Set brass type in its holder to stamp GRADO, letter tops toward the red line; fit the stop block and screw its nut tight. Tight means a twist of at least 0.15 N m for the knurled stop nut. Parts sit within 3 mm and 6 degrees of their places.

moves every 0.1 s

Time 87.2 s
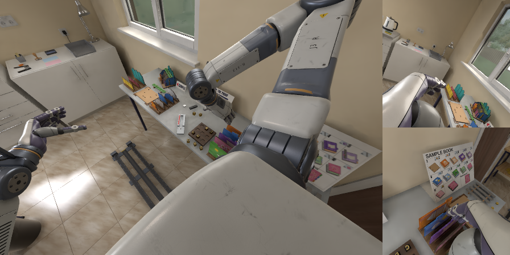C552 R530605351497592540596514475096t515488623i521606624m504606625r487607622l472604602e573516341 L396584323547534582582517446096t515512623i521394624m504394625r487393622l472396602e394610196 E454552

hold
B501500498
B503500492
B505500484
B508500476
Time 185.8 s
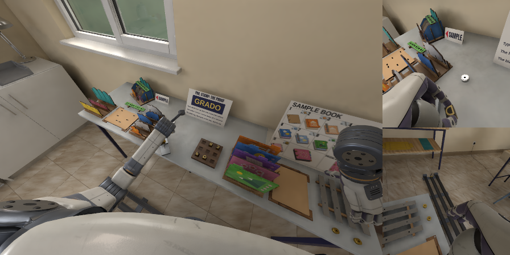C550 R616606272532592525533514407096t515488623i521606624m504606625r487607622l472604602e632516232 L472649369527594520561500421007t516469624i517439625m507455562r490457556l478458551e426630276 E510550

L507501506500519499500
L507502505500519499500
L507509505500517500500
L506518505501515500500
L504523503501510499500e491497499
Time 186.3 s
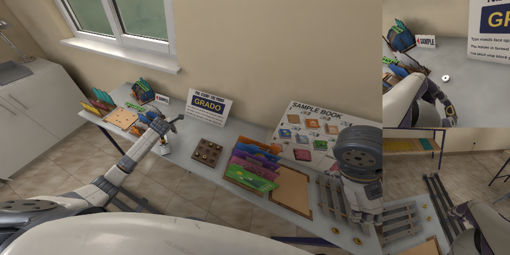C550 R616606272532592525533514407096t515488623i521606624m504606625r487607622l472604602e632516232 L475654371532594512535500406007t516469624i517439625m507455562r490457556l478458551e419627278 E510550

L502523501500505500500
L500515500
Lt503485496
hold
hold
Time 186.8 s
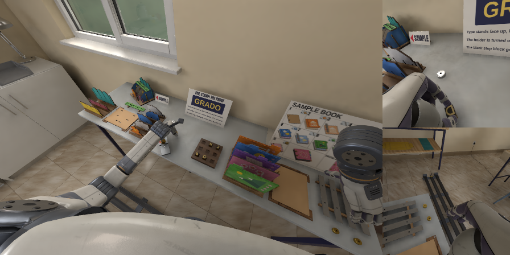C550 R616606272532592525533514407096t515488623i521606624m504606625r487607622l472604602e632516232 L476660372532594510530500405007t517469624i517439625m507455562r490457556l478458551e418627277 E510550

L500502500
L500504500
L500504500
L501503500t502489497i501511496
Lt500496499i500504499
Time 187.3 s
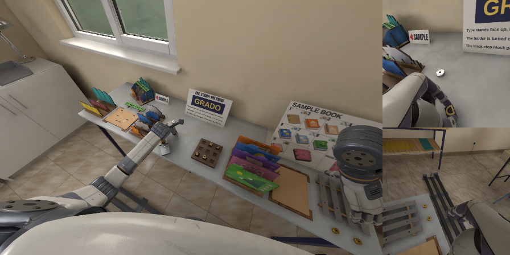C550 R616606272532592525533514407096t515488623i521606624m504606625r487607622l472604602e632517232 L476662372532594510531500405007t517469624i516439625m507455562r490457556l478458551e418627277 E510550

Lt500501500i500499500
L500500500t500503500i500497500
L500498500t500505500i500495500
L500489500t499507500i499492500m500501505r500500503l500502504
L500482500t499504500i499494500m500502507r500501504l500501503
L499487500i499497500m500502508r500502507l501502506
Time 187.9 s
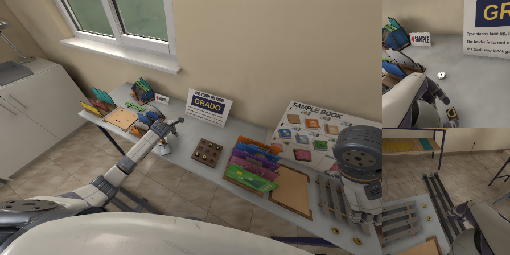C550 R616606272532592525533514407096t515488623i521606624m504606625r487607622l472604602e632517232 L476658372532594510531500405018t516476624i516431626m507456567r490458559l478460554e418627277 E510550

L500495500t499500500m500500506l500500503
Lm500500502r500500503l500500503
Lm500500502r500500502l500500502
L499499500500500499500t500499500i500502500m499500503r500501503l501501503
L497493498501500498500t500494499i500506499m499499502r500501502l501501501
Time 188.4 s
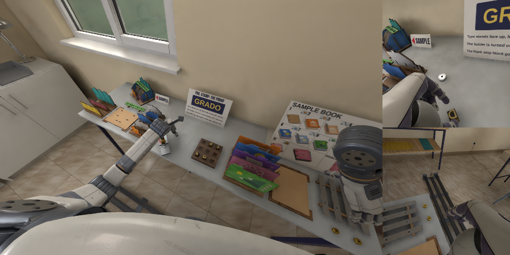C550 R616606272532592525533514407096t515488623i521606624m504606625r487607622l472604602e632517232 L476656372533594510531500405017t515476624i515430626m507457573r490459565l478461558e417626278 E510550

L492488494501500496500t500499500i500501500m500499502l501500501
L483490486502500492500t500499500i499500500
L475495479504499488500i500499500
L471497476505499486500
L471498476505500485500
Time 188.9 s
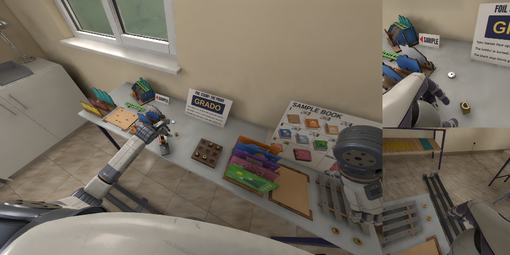C550 R616606272532592525533514407096t515488623i521606624m504606625r487607622l472604602e632517232 L467652364548586516531500405014t515474624i515432625m507456574r490460566l479461559e405626264 E510550

L473500477505500486500
L476502480504499488500
L483507486502499491500
L491509493501500495500e490493487
L496507497501500498500e494496495
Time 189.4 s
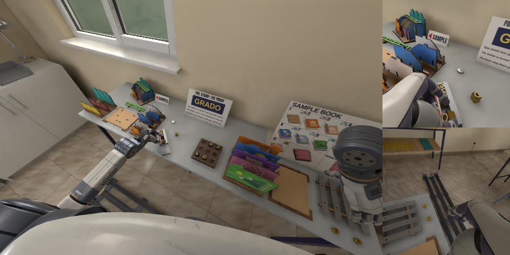C550 R616606272532592525533514407096t515488623i521606624m504606625r487607622l472604602e632517232 L456654355563575521532499405014t515474624i515432625m507456574r490460566l479461559e394621249 E510550

Le498499498
hold
hold
L500506500
L501511500
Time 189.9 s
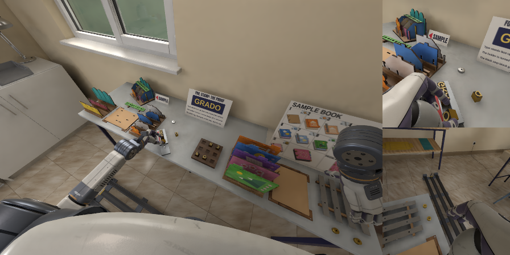C550 R616606272532592525533514407096t515488623i521606624m504606625r487607622l472604602e632517232 L456655355563574522532500405014t515474624i515432625m507456574r490460566l479461559e393621248 E510550

L501512500
L500511500
hold
L500502500
hold
Lt500495500i500504500
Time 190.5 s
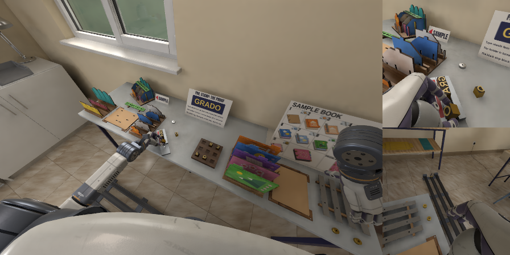C550 R616606272532592525533514407096t515488623i521606624m504606625r487607622l472604602e632517232 L456659355563574522532500405014t515474624i515432625m507456574r490460566l479461559e395622247 E510550

hold
L500501500i500504500
Lt500496500i500504500
L500500500t500497499i500503499m500500499
Lt500492497i501509497m500500497r500500498l500500498
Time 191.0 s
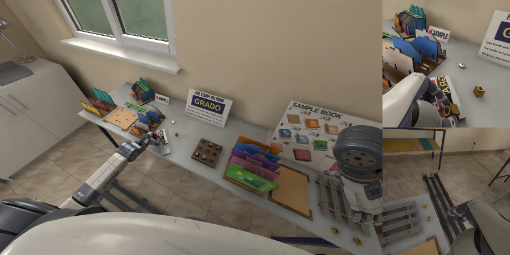C550 R616606272532592525533514407096t515488623i521606624m504606625r487607622l472604602e632517232 L456660355563574522532500405008t515469624i515437626m507456574r490460566l479461559e395622247 E510550

Lt501486495i502514495r500500497
Lm500500497l500500497
L500499500t501486496i502513496m500500497r500500497
L500497500m500500497r500500497l501500498
L500494500m500500497l501499498
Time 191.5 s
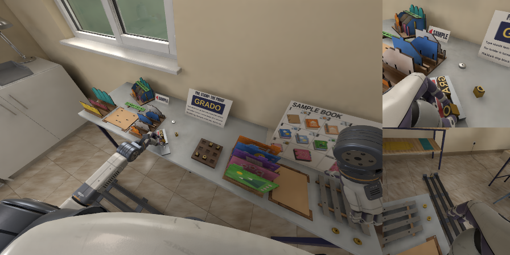C550 R616606272532592525533514407096t515488623i521606624m504606625r487607622l472604602e632517232 L456659355563574521532500405006t515468624i515438625m507456570r490460561l479461556e395622247 E510550

L500490500m500500497r500500497l501499498
L501486500499500501500m500500497l500500498
L502480501499500503500
L507480501498501507500m500500497r500499498l500500498
L512487502496501512500
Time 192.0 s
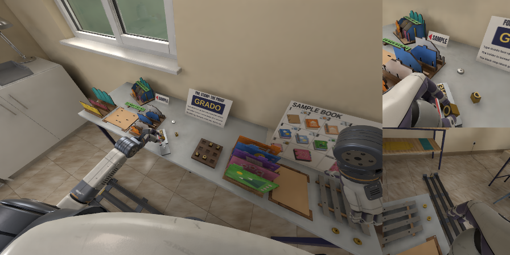C550 R616606272532592525533514407096t515488623i521606624m504606625r487607622l472604602e632517232 L457651355559578520532500405006t515467624i515438625m507456566r491460558l479460553e394621250 E510550

L516493502495500515500
L517496502494500517500m500499498r499499499l500499499
L518498502494500517500
L517499503495500517500
L517499503495501518500t502487496r500499499l500499499
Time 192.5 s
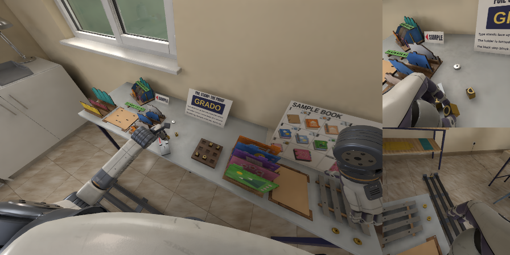C550 R616606272532592525533514407096t515488623i521606624m504606625r487607622l472604602e632516232 L465650356533594511532500405006t515467624i515438625m507455563r490458557l478459552e405625265 E510550

L517498502494501518500
L518499502494500517500
L518500502495500517500
L518500502495500517500
L517502502494501517500e527495528
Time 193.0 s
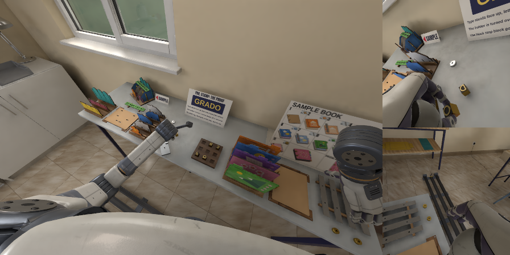C550 R616606272532592525533514407096t515488623i521606624m504606625r487607622l472604602e632516232 L473650356501600502531501405006t516468624i515438625m507455563r490458556l478458551e420626280 E510550

L516509502495501516500e525495523
L514519502496500514500e523498514
L510524501497500510500e518501507
L505523500
L502516500499500501500
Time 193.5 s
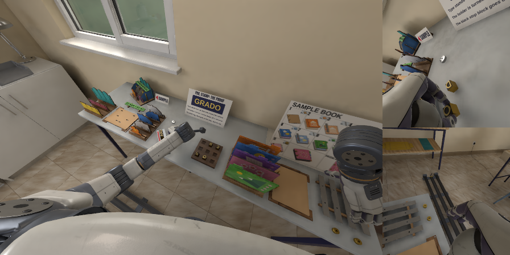C550 R616606272532592525533514407096t515488623i521606624m504606625r487607622l472604602e632516232 L479659357479598495530501405006t516468624i515438625m507455562r490458556l478458551e430625287 E510550

L500507500
hold
hold
hold
L500502500
L500503500
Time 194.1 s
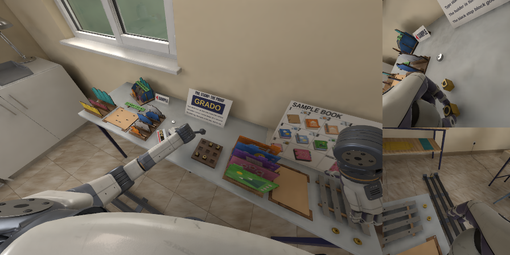C550 R616606272532592525533514407096t515488623i521606624m504606625r487607622l472604602e632516232 L479661357479598494530501405006t516468624i515438625m507455562r490458556l478458551e430625286 E510550

L500503500
L500503500t501490497i502510497r500499500
Lt500497499i500504499r500499500
Lt500501500i500499500r500501500
L500499500t500503500i500497500r500501500
